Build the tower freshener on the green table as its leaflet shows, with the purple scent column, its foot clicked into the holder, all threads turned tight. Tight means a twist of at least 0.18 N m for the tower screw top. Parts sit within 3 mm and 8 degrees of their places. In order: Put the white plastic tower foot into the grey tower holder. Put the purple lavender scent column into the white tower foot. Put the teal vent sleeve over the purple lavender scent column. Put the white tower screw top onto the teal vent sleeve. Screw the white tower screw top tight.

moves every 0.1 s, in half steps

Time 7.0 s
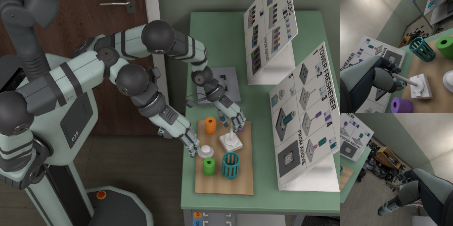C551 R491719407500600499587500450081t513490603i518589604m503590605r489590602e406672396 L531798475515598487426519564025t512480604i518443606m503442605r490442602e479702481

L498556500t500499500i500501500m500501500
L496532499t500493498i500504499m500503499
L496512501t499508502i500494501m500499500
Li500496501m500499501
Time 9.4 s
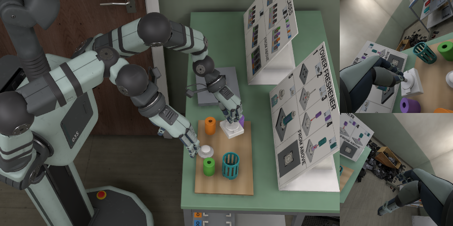C551 R491719407500600499587500450081t513490603i518589604m503590605r489590602e406672396 L531790476514598486430520569000t514466604i517458605m503452607r490461602e475695485

L489470588500516500500
L490498604500514500500t498490496m501508496
L489514610500512500500e521508612
L487520608500512500500e510510626
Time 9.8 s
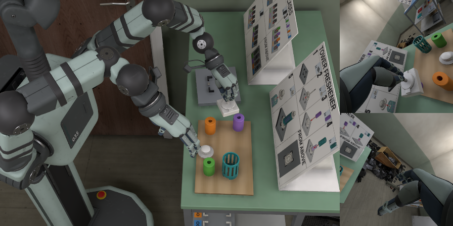C551 R491719408500600499587500450081t513490603i518589604m503590605r489590602e406672396 L529786498512598485439519576000t514466604i517458605m503452607r490461602e479694505

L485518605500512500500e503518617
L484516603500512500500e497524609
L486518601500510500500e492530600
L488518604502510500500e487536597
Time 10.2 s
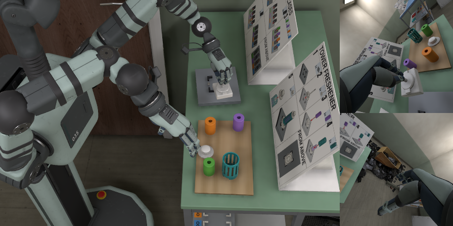C551 R491719408500600499587500450081t513490603i518589604m503590605r489590602e406672396 L526790521511598483445520581000t514466604i517458605m504452607r490461602e478699530

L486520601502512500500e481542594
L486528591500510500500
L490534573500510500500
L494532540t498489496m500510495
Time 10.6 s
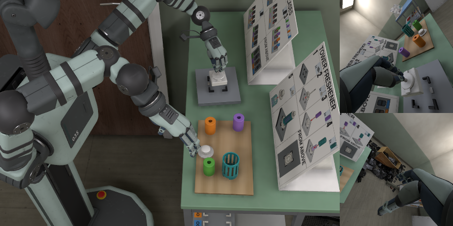C551 R491719408500600499587500450081t513490603i518589604m503590605r489590602e406672396 L524796541510598483452520586000t514467604i517458605m504452607r490461602e475709548

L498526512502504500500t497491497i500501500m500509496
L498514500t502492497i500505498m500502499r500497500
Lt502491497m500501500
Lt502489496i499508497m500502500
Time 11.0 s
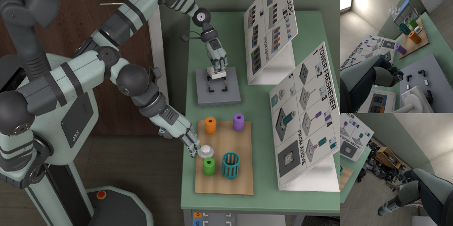C551 R491719407500600499587500450081t513490603i518589604m503590605r489590602e406672395 L524800543509598483454519587000t512463603i518457605m504458604r490459602e475713550

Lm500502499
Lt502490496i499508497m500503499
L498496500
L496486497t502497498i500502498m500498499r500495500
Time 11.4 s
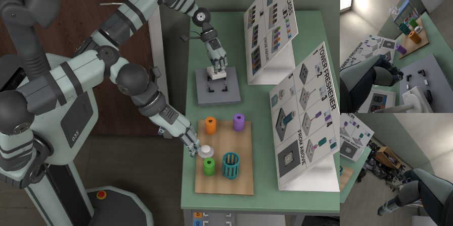C551 R491719408500600499587500450081t513490603i518589604m503590605r489590602e406672396 L524800543509598483454519587000t512462603i518457605m503457605r490458602e475713550

L496472497t501510501i500491500m500489500r500489500e487482506
L496448499t501519501i500484500m500487500r500486500e476468508
L495428503498498500500t500519501i500485500m500485501e471460502
L495430515496492501500t500512501r500491500
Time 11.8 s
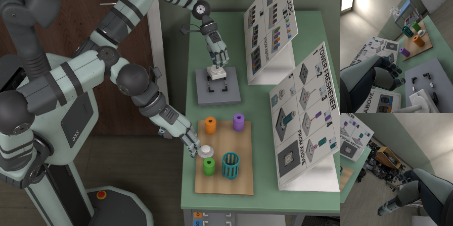C551 R491719408500600499587500450081t513490603i518589604m503590605r489590602e406672395 L524792543509598483454519587013t513473604i518447605m503447605r490447602e471706550

L497446528493484503500
L497468536491476502500r500496500
L497486538489472504500
L496496542487468504500
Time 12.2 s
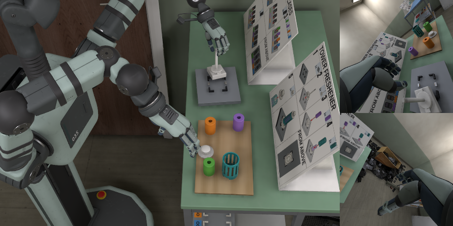C551 R491719408500600499587500450081t513490603i518589604m503590605r489590602e406672396 L524782551510597478440524576028t512481605i518440605m503440605r490440602e465703554

L497500544485468501500e484518528
L496502542485470501500
L495502538490474500500
L497500528494482501500
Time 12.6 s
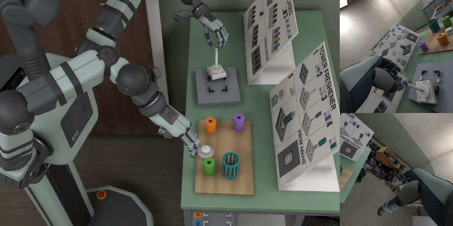C551 R491719408500600499587500450081t513490603i518589604m503590605r489590602e406672395 L524783560515595471424530558028t512481605i518440605m503440605r490440602e461706560

L497500516496490499500
L497500506498494500500
hold
hold
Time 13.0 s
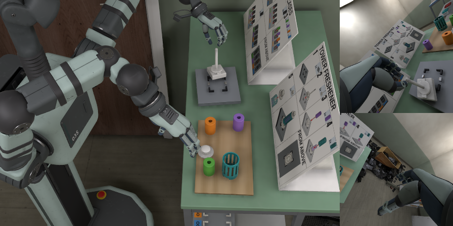C551 R491719408500600499587500450081t513490603i518589604m503590605r489590602e406672395 L524783562516594470421531553028t512481605i518440605m503440605r490440602e460707561

hold
hold
L496496497
hold
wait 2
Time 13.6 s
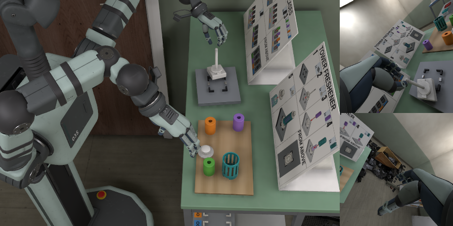C551 R491719408500600499587500450081t513490603i518589604m503590605r489590602e406672395 L524783562516594470421530553028t512481605i518440605m503440605r490440602e460707561

L497510495t500497500i500502500m500503500r500503500
L498524491t500496499i500501500m500501500
L498546487t501491498i499503499m500502499
L501562486t500499500i500501500m500502500
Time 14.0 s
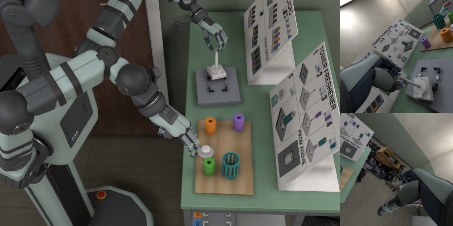C551 R491719408500600499587500450081t513490603i518589604m503590605r489590602e406672395 L524789561516594470421530553023t513477604i518442605m503442605r490442602e462709561

L499570485t500499500m500501500
L496566487t500496499i500503500m500502500
L496548489t500502500i500501500m500501500
L498528491
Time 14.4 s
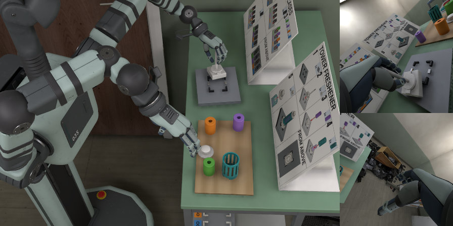C551 R491719408500600499587500450081t513490603i518589604m503590605r489590602e406672395 L524803558516594470421530553018t513475603i518444605m503444605r490443602e464718563

L497512495t500504501
hold
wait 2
L498500500t500497500i500502500m500503500r500504500
Lt500495500i500503500m500504500r500505500
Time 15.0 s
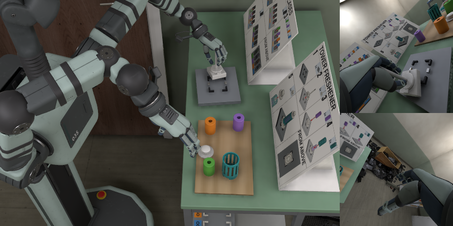C551 R491719408500600499587500450081t513490603i518589604m503590605r489590602e406672395 L524805558516594470421530553021t513477604i518444605m503444605r490443602e464719564

Lm500505500r500506500
Lt500496500i500503500m500505500r500506500
Lt500496500i500503500m500505500r500506500
Li500503500m500505500r500506500
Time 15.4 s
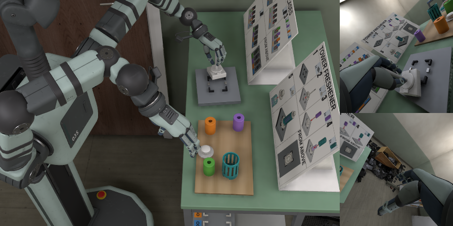C551 R491719408500600499587500450081t513490603i518589604m503590605r489590602e406672395 L524805558516594470421530553012t513473604i518447605m503449605r490450602e464719564

Lt500496500i500503500m500505500r500506500
Lt500496500i500503500m500499500r500506500
Lt500496500i500503500
L496498497t500501500i500504500
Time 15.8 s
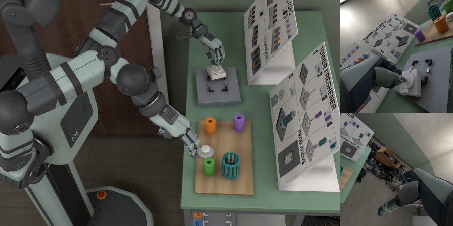C551 R491719408500600499587500450081t513490603i518589604m503590605r489590602e406672395 L524805558516594470421530553006t513469605i518451605m503450606r489457603e464719564

L498490498
L499480496500502500500i500504501
L499472485504508499500i500504501
L499470475511516498500t500499500i500504500m500501500r500499500
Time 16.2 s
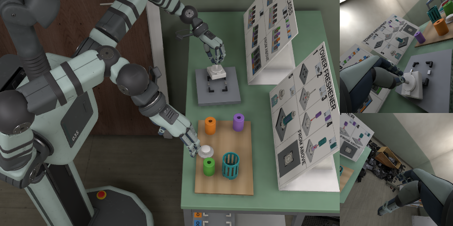C551 R491719408500600499587500450081t513490603i518589604m503590605r489590602e406672395 L524802557515594470422530554006t513470605i518454606m503450605r490458603e465716562

L497480463515520499500t500493498i500503498m500503499
L497494453516522499500t501487496i499505497m501505498
L498502451516522499500t501484495i499505497m501506498
L497502453515520499500i499505497
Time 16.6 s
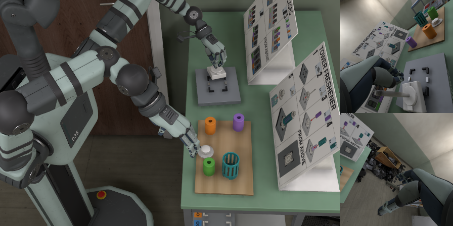C551 R491719408500600499587500450081t513490603i518589604m503590605r489590602e406672395 L524800548512597480433523570000t512465603i517459605m504454604r490457603e470710554

L497500465511514498500i500505497
L496500479507508497500t502495499i500502499m500500501r500501500
L496498489502504498500t502498500i501500500
hold
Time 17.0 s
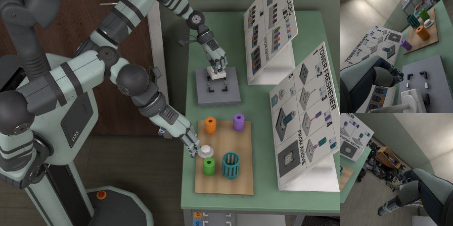C551 R491719408500600499587500450081t513490603i518589604m503590605r489590602e406672396 L524800543512598485438519576000t511465604i517459605m504455605r489458603e473707549

hold
L498498500m500501500
Li500501500
hold
L496492499t501498499i500499500m499499500r500498500
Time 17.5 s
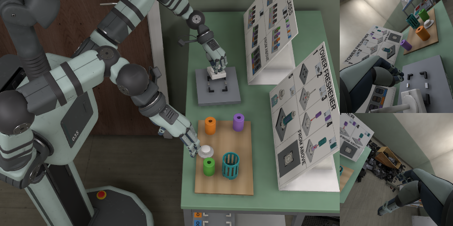C551 R491719408500600499587500450081t513490603i518589604m503590605r489590602e406672396 L524800543512598484438520576000t512465604i518458605m504456605r490458603e473707549

L496482499t501505500i501493501m499494501r500492500
L498462500t500513500i501486500m500488500r500488500
L498442500t500516500i500485500m500487500r500485500
L496432507498498500500t500512500
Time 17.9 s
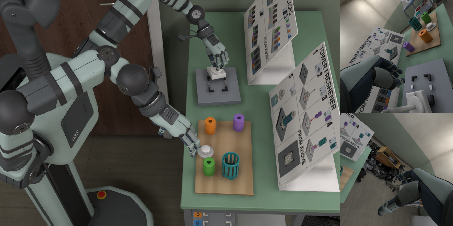C551 R491719408500600499587500450081t513490603i518589604m503590605r489590602e406672395 L524793543512598484438520576015t512474604i519447606m503446605r489448602e471702548

L495434524496492501500
L496450542489484502500t501502500i499498499
L497474556483478503500
L496494562481476502500
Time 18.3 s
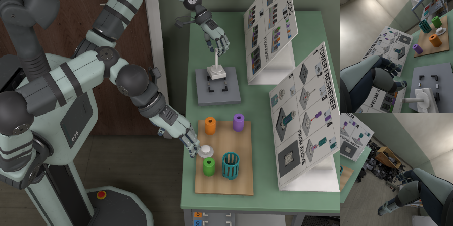C551 R491719407500600499587500450081t513490603i518589604m503590605r489590602e406672396 L524782551513597478430524567026t513480604i518442605m503442605r489441602e464700553

L496502560483478503500e484538542
L497502546487482502500
L497502528492488500500
L497500514496494499500
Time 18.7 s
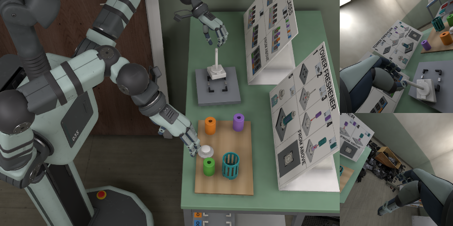C551 R491719408499600499587500450081t513490603i518589604m503590605r489590602e406672396 L524783561515594471422529555027t513480604i518441605m503442605r489441602e461707560

hold
hold
hold
hold
L499508496500498498500t500499500m500501500r500502500
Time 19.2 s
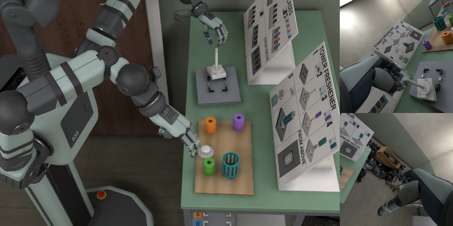C551 R491719408500600499587500450081t513490603i518589604m503590605r489590602e406672396 L524783562515594470421530554027t513480604i518441605m503442605r489441602e460707561

L501524494i500499500m500499500
L500544490t500495499i500501500m500501500
L499562485t500500501i500500501
L499570484t500501500i500499500m500499500
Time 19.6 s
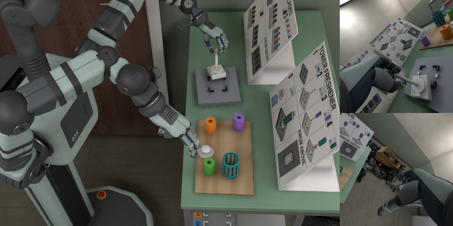C551 R491719408500600499587500450081t513490603i518589604m503590605r489590602e406672396 L525795560516594470421530553024t513478604i518441605m503442605r490443602e463712562

L499566485t500496500i500502500m500501500
L496550489t500499500i500502500
L495530493t500497500m500501500
L497512495t500493498i500504499m500502499
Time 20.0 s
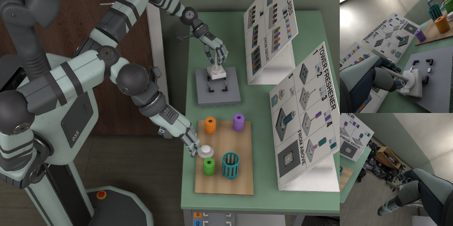C551 R491719408500600499587500450081t513490603i518589604m503590605r489590602e406672396 L525805558516594470421530553021t513477604i518443605m503443605r490443602e464719564

Lt500501500i500501500m500501500
hold
L498498500498500500500
Li500499500
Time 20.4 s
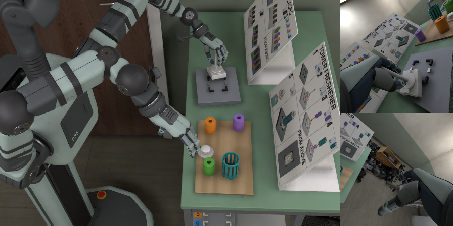C551 R491719408500600499587500450081t513490603i518589604m503590605r489590602e406672396 L525805558516594469421531553021t513477604i518444605m503444605r490443602e464720564

hold
Lt500499500i500501500m500501500r500502500
L496498497t500496500i500504500m500504500r500506500
hold
Lt500496500i500505500m500504500r500506500
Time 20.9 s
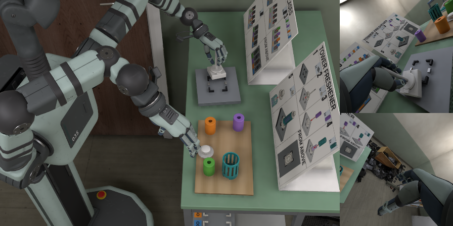C551 R491719408500600499587500450081t513490603i518589604m503590605r489590602e406672396 L525805558516594469421531553018t513476604i518446605m503446605r489447603e464720564

Lt500497500i500505500m500504500r500506500
Lt500497500m500504500r500506500
Lt500497500i500505500m500505500r500506500
Lt500497500i500505500m500505500r500505499
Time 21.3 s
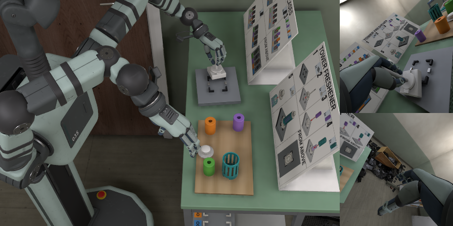C551 R491719408500600499587500450081t513490603i518589604m503590605r489590602e406672396 L525805558516594469421531553008t513472604i518451605m503451605r489454603e464720564

Lt500496500i500505500m500505500
Lt499500500i500506500m500505500
Lt500497499i500502499m500501499r500502500
Lt501491497i499504497m500501498
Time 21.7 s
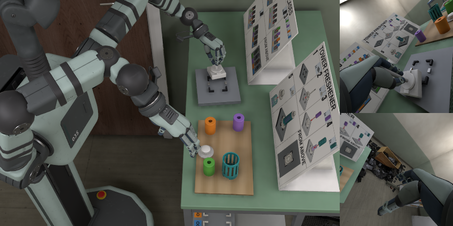C551 R491719408500600499587500450081t513490603i518589604m503590605r489590602e406672396 L525805558516594469421531553004t513471605i518455606m503454606r489457602e464720564

Lt502485495i499506497m500502498
Li499506497
Lt501490497m501504499
Lt500493498i500505498
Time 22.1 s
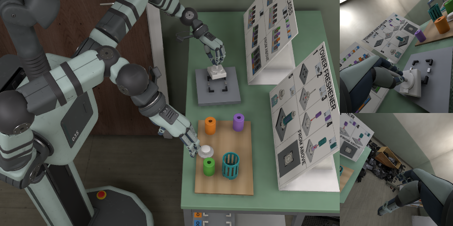C551 R491719408500600499587500450081t513490603i518589604m503590605r489590602e406672396 L525805558516594469421531553002t513468604i517455605m503453605r489459602e464720564

hold
hold
L498492500
L498486500
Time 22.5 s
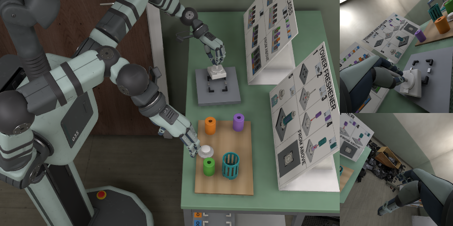C551 R491719408500600499587500450081t513490603i518589604m503590605r489590602e406672396 L525805558516594469421531553002t513469604i518455605m504454606r489459602e464719564

L496480497t501491497m500504498
L496478497
L496480497i499505498
L498484500t501490497
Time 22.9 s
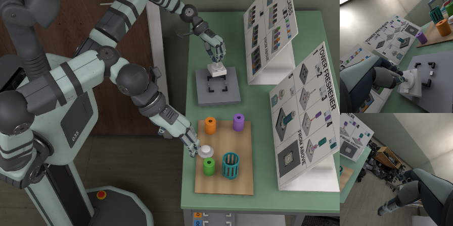C551 R491719408500600499587500450081t513490603i518589604m503590605r489590602e406672396 L525800558516594469421531553002t513469604i518455605m504454605r489459602e464717563

L498488500
Lt500490496
Li500506498
hold
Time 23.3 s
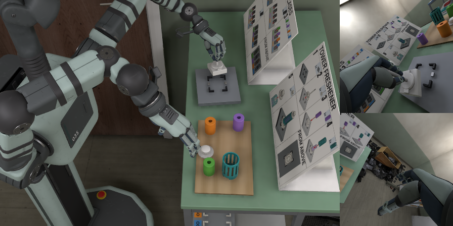C551 R491719408500600499587500450081t513490603i518589604m503590605r489590602e406672396 L525799558516594469421531553002t513468604i518455605m503454605r489459602e464716562

L496498497m500505498
L497498493502502500500
L496498487506506501500t501489496m500506497r500501500
L497498475510510500500
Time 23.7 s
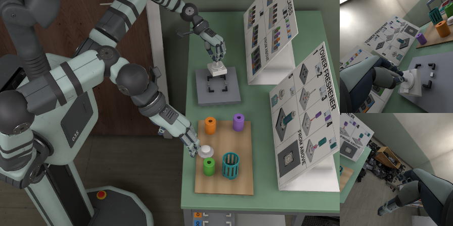C551 R491719408500600499587500450081t513490603i518589604m503590605r489590602e406672396 L525799557515594471422530555001t513468604i518456605m503454605r489459602e465715561

L497500465512514500500i499505498
L496500458514518501500t501488496
L496498456516520501500i499506498
L496498458516520499500m501506497
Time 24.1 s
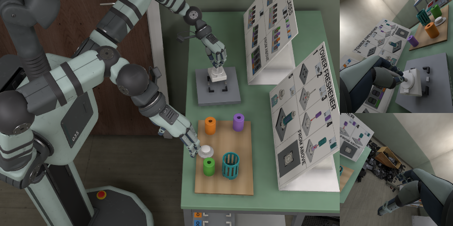C551 R491719408500600499587500450081t513490603i518589604m503590605r489590602e406672396 L524800550512597478428524566000t513468604i518456605m503454605r489460602e470710554

L497498463515518499500
L497498473509512498500
L497498483506508499500
hold
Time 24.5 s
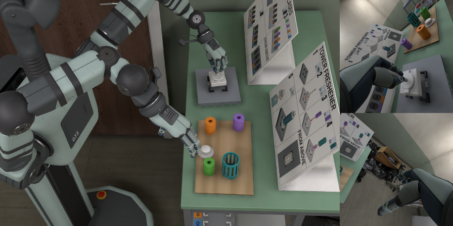C551 R491719408500600499587500450081t513490603i518589604m503590605r489590602e406672396 L524800543511598486437517576000t513468604i518456605m503454605r489460602e473707548

L496498497
hold
hold
L498500500500504500500
L498506500498508502500
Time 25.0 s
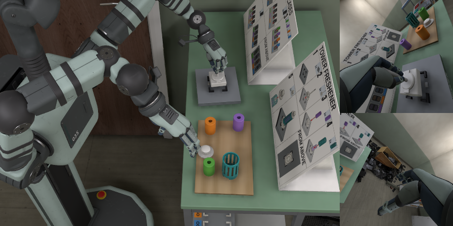C551 R491719408500600499587500450081t513490603i518589604m503590605r489590602e406672396 L524800543510599486438517577000t513468604i518456605m503454605r489460602e473707548

L498512500498508502500
L498514502500506500500
L498514500
L496516497
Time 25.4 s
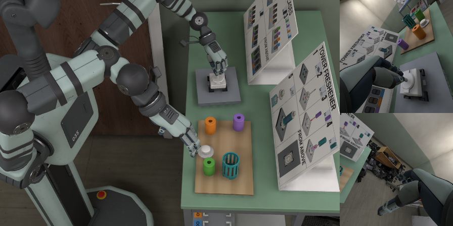C551 R491719408500600499587500450081t513490603i518589604m503590605r489590602e406672396 L524804543509598485442517579000t513468604i518456605m503454605r489460602e474711550

L496518499500500500500
L498518500
L498518498t500488496m501507497r500501500
L498524500
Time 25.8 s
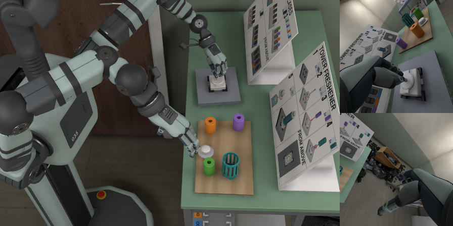C551 R490719408500600499587500450081t513490603i518589604m503590605r489590602e406672396 L524806543510598485442518580000t513468604i518457605m503454605r489460602e475713551

hold
Lt501487495i499506497m500504498
L498512500
L498504500
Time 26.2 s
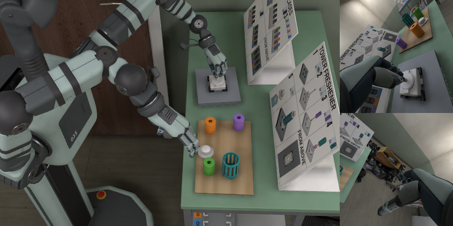C551 R490719408500600499587500450081t513490603i518589604m503590605r489590602e407672396 L524807543510598485442518579000t514468604i518457605m503454605r489461602e475714551

L498496500
L498490498
L498490498
hold
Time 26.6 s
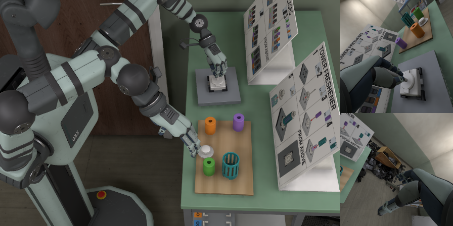C551 R491719408499600499587500450081t513490603i518589604m503590605r489590602e406672396 L524806543508599485442517579000t514468604i517457605m503454605r489461602e475713550

hold
L498494498t500494498i500504499m501503499
L498496498t501500500i500499500m500501500
L498498498t500501500m500499500r500499500
R496500497 L498496498
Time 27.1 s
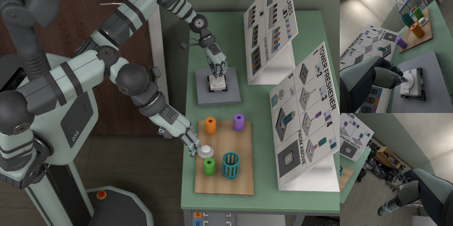C551 R491719408500600499587500450081t513490603i518589604m503590605r489590602e406672396 L524806543509598485442517579003t514470604i518456605m503454606r489461602e475713550

L498486498t500500499i500499500m500498500r500498500
L498470500500498500500t500500499i500499500r500498500
L496446499502490502500t500504500i500494500m500495500r500494500
L497424495504482503500t499509500i500488500m500491500r500492500e477432471
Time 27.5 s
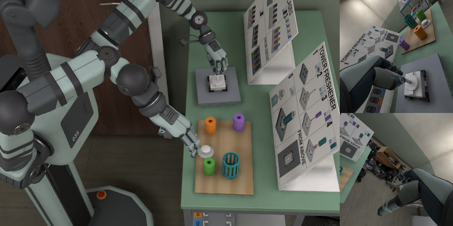C551 R491719408499600499587500450081t513490603i518589604m503590605r489590602e406672396 L525800543509599486439517578007t514471604i518454605m503451605r489458602e473707548

L502412482506474503500t499512500i500483499m500489499r500483501
L505416466506468503500t499513500i500485500m501488500r500481500
L513452443505466505500t500512500i500488500m501488500r500486500
L521492427505466505500t500512501i500490501m501488501r500486500
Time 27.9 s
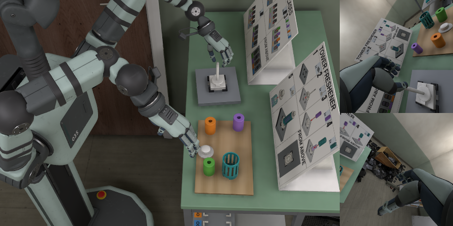C551 R490719407500600499587500450081t513490603i518589604m503590605r489590602e406672395 L526784536509599491423512563036t513485604i518436605m503438605r489439602e469691535

L525518413505468505500t500512500i500490500m500488500r500486500
L527526405505468505500t500508500i500492500
L526528401503470505500t500504500
L526526401503470505500m500498500
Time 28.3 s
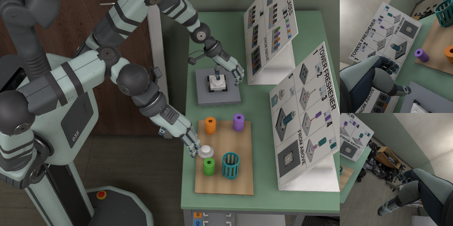C551 R491719408499600499587500450081t513490603i518589604m503590605r489590602e406672396 L532790516506600497410507543057t513496604i518426605m503426605r489426602e473688515

L526526401503470505500
L525526403503470505500
L522530419501472504500
L516532440501476504500
